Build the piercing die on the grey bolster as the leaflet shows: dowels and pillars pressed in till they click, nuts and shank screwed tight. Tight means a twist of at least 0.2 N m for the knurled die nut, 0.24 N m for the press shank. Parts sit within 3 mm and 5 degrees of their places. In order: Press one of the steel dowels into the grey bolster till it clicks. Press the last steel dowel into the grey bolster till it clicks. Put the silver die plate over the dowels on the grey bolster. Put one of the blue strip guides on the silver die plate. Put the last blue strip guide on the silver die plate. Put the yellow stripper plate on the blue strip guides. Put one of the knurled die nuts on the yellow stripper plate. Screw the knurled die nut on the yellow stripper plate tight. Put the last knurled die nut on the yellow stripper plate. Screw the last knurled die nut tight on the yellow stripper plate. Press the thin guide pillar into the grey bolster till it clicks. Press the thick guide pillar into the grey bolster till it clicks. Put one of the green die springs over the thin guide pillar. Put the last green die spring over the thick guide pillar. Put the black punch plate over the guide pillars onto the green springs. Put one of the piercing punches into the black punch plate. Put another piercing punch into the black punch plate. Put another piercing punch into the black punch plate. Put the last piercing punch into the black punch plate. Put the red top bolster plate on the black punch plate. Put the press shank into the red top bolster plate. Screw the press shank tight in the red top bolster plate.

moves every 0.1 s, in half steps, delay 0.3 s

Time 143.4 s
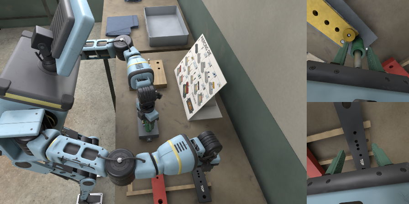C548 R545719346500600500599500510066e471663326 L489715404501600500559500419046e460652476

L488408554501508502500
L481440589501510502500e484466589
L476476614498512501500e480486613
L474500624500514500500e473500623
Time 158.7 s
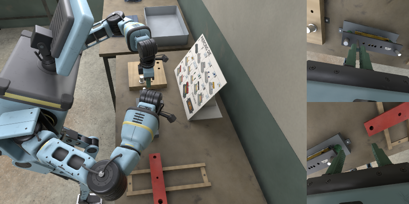C548 R495698378499600500479500402066e464652311 L489686441500600500511500401010e451638511

R517522399500598500500e451508442 L497536453
R515534403500590500500e451510448 L499536480
R514552417499578498500e462520461
R511560441499556498500e474520475 L501502502
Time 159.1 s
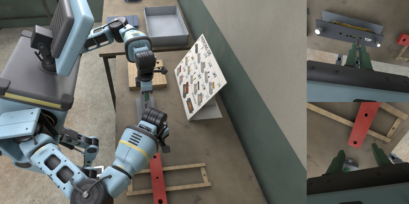C548 R498702358500600500419500441066e455655298 L487687421500600500511500401010e456637493

R503564469498528501500
R504538489502510499500
R499524498500502500500
R500504500 L500500500
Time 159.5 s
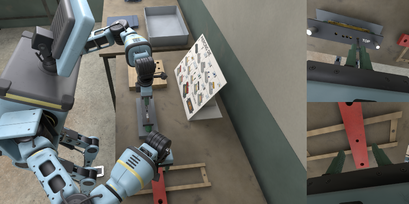C548 R500713342500600500401500488066e446659289 L487691419501600499511499401010e457640491

hold
hold
L499508498
L499516498
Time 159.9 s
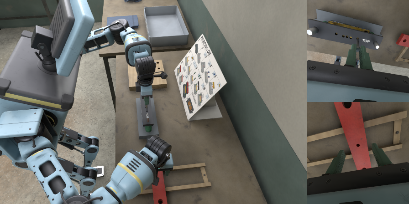C548 R500717341500600500401500490066e445660288 L487691420501600499511499401010e457639491

L500520500
L502520499
L502522499
L500524500
L500526500
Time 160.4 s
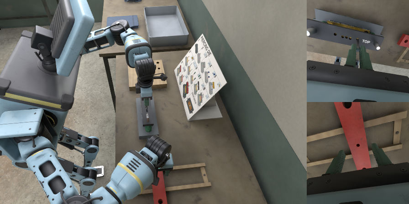C548 R500717341500600500401500490066e445660288 L487693419500600499511499401010e457640491

L500526500
L500526500
L500526500
L500526500
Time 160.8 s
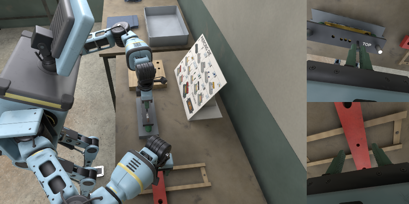C548 R500717341500600500401500490066e445660288 L487698419500600499511499401010e458643491

L500522500
L500518500
L500512500
L500506500
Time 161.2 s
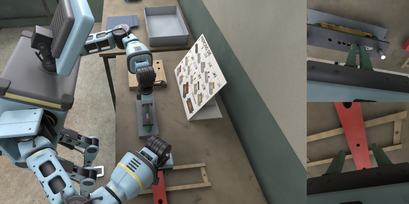C548 R500717341500600500401500490066e445660288 L487704419500600499511499401010e459646492

hold
hold
L500502500502500499510
L500500500
L500500500500500500500
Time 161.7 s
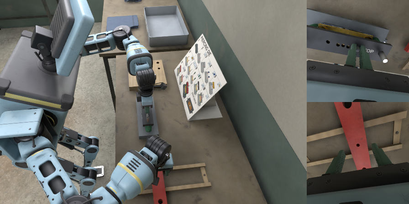C548 R500717341500600500401500490066e445660288 L487707419500600499511499401010e459648492

hold
L501482502
L501452504e496470501
L501432526e488460520
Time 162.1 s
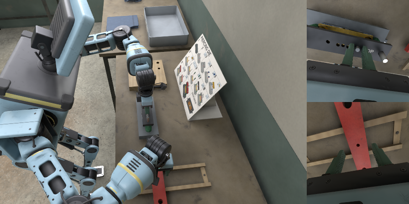C548 R500717341500600500401500490066e445660288 L487707419501600500511500401020e459648492

L502432561e482464550
L503456594e475484579
L505484614e466496596
L504510622e463510596
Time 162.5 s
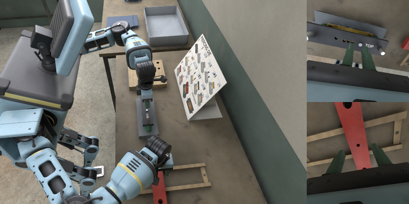C548 R500717341500600500401500490066e445660288 L487696423501600500511500401020e457643493

L504518622e458514593
L504518622e454514586
L504518622
L504518622
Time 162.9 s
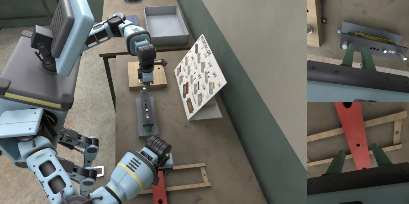C548 R501717341500600500401500490066e445660288 L489694448501600499511499401020e451641513

L504518622
L505516624
L505518621e447514555
L505524611e451512544
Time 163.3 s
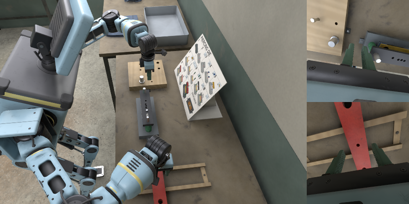C548 R500717341500600500401500490066e445660288 L490698474501600499511499401020e440645531

L503532594e462516532
L501542570e474520522
L501548541e483520514
L501538517
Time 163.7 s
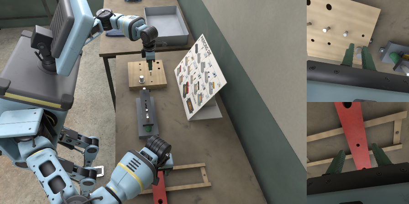C548 R500717341500600500401500490066e445660288 L491702499501600500511499401020e428649543

L501520504
hold
hold
hold
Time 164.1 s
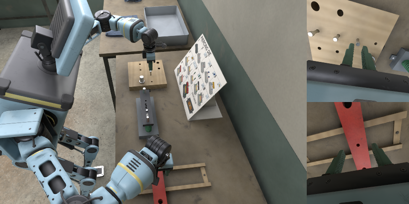C548 R500717341500600500401500490066e445660288 L492711506501600500511500401020e424653546

L500510500500500500506
L500520500
L500530500
L500530500
L500520500
